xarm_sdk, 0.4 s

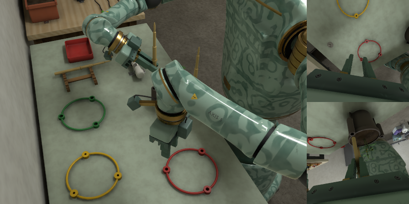R 414 -17 197, -77 29 -57, -35 -94 0, 11. L 433 308 204, 0 0 -100, -65 -76 1, 28. Base. Camera 546 719 793, -12 -69 -71, -98 18 0
right.set_servo_cartesian([414.4, -16.9, 197.3, 179.8, 55.0, -20.9])
right.set_gripper_position(83)
left.set_servo_cartesian([433.3, 307.6, 204.2, 179.7, 0.0, -40.4])
left.set_gripper_position(218)
base.move(0.0, 0.0, 0.0)

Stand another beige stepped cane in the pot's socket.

right.set_servo_cartesian([414.6, -15.5, 178.6, 180.1, 55.0, -20.6])
right.set_gripper_position(0)
left.set_servo_cartesian([433.5, 307.5, 204.1, 179.7, 0.1, -40.4])
base.move(0.2, -0.1, 0.0)
